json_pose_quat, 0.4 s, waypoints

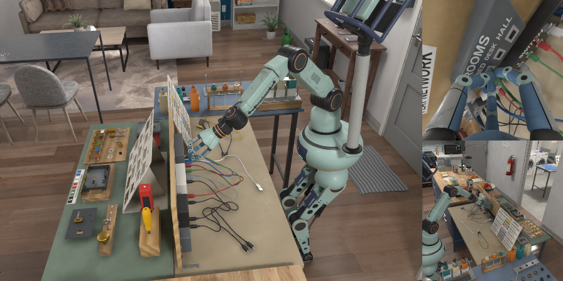R 675 278 1071, 77 1 -63, -63 1 -77, 5, tips 0 -4 143, 13 5 146, -13 5 146. Base. Camera 707 1479 1965, -8 -82 -57, -99 11 -2
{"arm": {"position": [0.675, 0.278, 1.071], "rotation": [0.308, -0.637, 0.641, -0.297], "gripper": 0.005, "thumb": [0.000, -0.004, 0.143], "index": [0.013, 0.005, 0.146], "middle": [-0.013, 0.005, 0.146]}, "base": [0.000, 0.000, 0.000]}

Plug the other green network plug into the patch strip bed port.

{"arm": {"position": [0.651, 0.278, 1.075], "gripper": 0.019, "thumb": [0.000, -0.018, 0.147], "index": [0.015, 0.010, 0.146], "middle": [-0.015, 0.009, 0.147]}}
